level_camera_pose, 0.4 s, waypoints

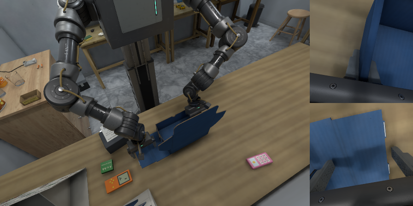R -140 743 315, 4 100 1, -90 4 -44, 110. L 168 741 464, 20 90 -40, -89 0 -45, 9. Base. Camera 762, -9 76 65, 99 11 0
R465686329504600501410504456110 L542685366520590460411500455009 B500500500

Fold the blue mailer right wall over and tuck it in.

R467688329504600502410504456110 L543688366521589459411500455009
